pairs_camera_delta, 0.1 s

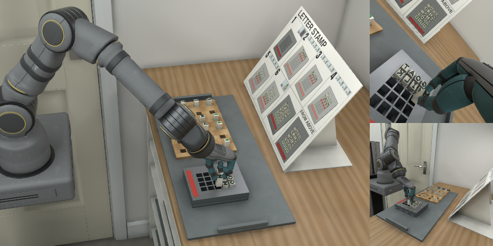R 82 126 1186, -3 78 62, 98 -9 16, 2, tips 14 30 105, 14 51 105, 6 38 53. Base. Camera 913, 3 -78 -63

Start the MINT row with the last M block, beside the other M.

position x=-1 y=+2 z=+1 grip=-2 thumb thumb_x=+1 thumb_y=+12 thumb_z=-4 index index_x=+1 index_y=-10 index_z=-3 middle middle_x=+0 middle_y=+0 middle_z=+0 | base forward=+0 left=+0 turn_left=+0.0
